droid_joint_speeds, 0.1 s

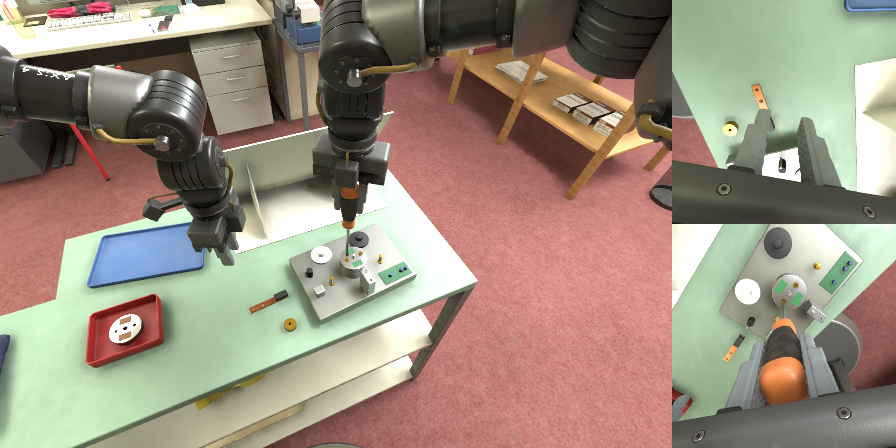R joints 115 -2 -114 86 -67 26 10, 528 -7 243, 0 0 -100, -20 -98 0, 29. L joints 106 29 -117 113 -67 6 82, 483 214 153, 0 0 -100, 100 0 0, 26. Torso joints 717. Base. Camera 128 3 649, 65 2 -76, 3 -100 0

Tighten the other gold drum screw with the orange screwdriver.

[0.28, -0.04, -0.39, 0.08, 0.47, 0.28, -1.98, 1.00, 0.00, -0.01, 0.00, -0.01, 0.00, 0.00, 0.00, 0.77, 0.001, 0.000, 0.000, 0.00]
